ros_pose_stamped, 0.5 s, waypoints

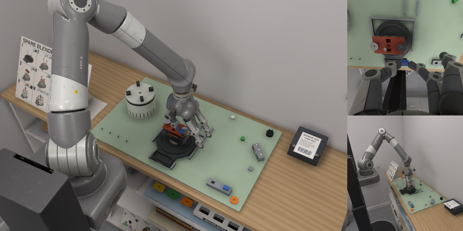R 470 -129 172, 0 -1 -100, -11 -99 1, 15, tips 0 -22 175, 30 95 176, 0 17 177, -30 95 176. Base. Camera -338 -505 1197, 61 31 -73, 43 -90 -2
pose: {position: {x: 0.4700, y: -0.1294, z: 0.1725}, orientation: {x: 0.998, y: -0.056, z: 0.002, w: 0.004}}
gripper: {position: 0.0154}
thumb: {thumb_x: 0.0000, thumb_y: -0.0216, thumb_z: 0.1753}
index: {index_x: 0.0303, index_y: 0.0954, index_z: 0.1763}
middle: {middle_x: 0.0000, middle_y: 0.0172, middle_z: 0.1773}
ring: {ring_x: -0.0303, ring_y: 0.0946, ring_z: 0.1765}
base: {forward: 0.0000, left: 0.0000, turn_left: 0.000}

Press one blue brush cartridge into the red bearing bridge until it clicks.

pose: {position: {x: 0.4951, y: -0.0804, z: 0.1572}, orientation: {x: 0.998, y: -0.055, z: 0.001, w: 0.001}}
gripper: {position: 0.0009}
thumb: {thumb_x: 0.0000, thumb_y: -0.0046, thumb_z: 0.1687}
index: {index_x: 0.0303, index_y: 0.0961, index_z: 0.1755}
middle: {middle_x: 0.0000, middle_y: -0.0060, middle_z: 0.1667}
ring: {ring_x: -0.0303, ring_y: 0.0944, ring_z: 0.1766}
